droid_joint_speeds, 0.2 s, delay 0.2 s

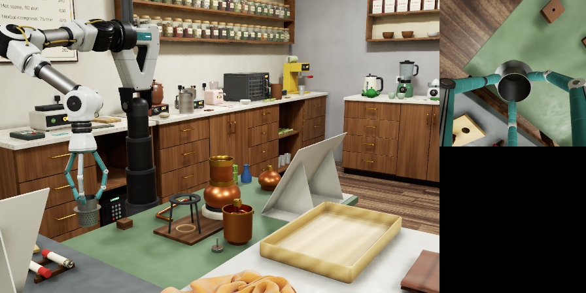R joints 57 86 -91 105 70 -56 11, 409 -588 875, 8 -8 -99, 96 27 5, 52, tips 0 -29 198, 30 17 199, -29 16 199. Torso joints 501. Base. Camera 1516 -1332 1292, -60 77 -20, 79 61 -1

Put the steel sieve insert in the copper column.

[0.13, -0.16, 0.18, 0.31, -0.02, -0.39, -0.02, 0.79, 0.000, 0.000, 0.000, 0.001, -0.005, -0.001, 0.000, 0.000, 0.000, 0.000, 0.000, 0.000, 0.00]
